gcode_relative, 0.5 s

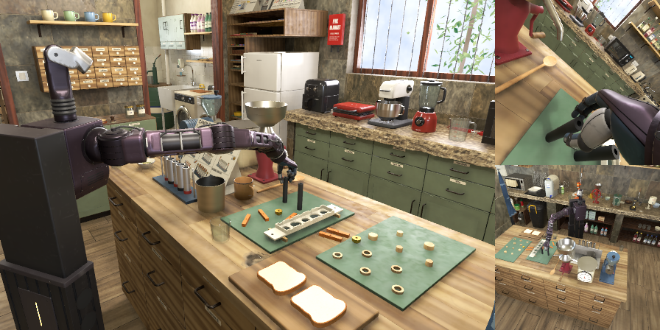R 573 -553 1010, 0 0 -100, 81 -58 0, 26, tips 13 20 105, 20 59 105, 5 58 106, -9 34 56, -18 33 50. Base. Camera -711 -875 1537, 88 34 -33, 35 -94 -1

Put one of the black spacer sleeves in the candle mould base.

G91 G1 X0.0 Y0.0 Z0.0 A0.0 B0.0 C0.0 S11.6
M100 (thumb) 0.1 3.3 0.0
M100 (index) 0.0 -5.5 0.1
M100 (middle) 0.0 -3.4 -0.5
